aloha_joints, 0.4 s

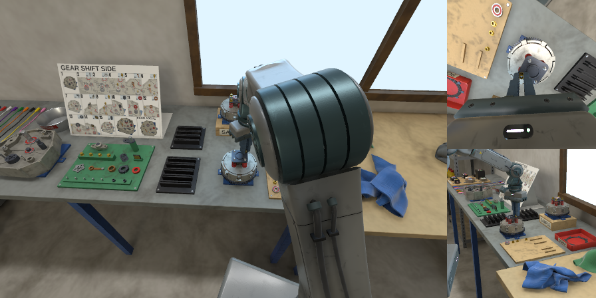R joints -61 26 -36 100 17 60 150, 474 276 117, 0 0 -100, -76 65 0, 9. Torso joints 425. Base. Head 21 46. Camera -1 179 617, 65 24 -72, 35 -94 0
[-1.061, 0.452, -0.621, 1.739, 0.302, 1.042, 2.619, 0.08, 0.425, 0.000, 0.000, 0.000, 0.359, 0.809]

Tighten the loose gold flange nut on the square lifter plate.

[-1.058, 0.452, -0.619, 1.738, 0.301, 1.041, 2.613, 0.19, 0.425, 0.000, 0.000, 0.000, 0.356, 0.809]
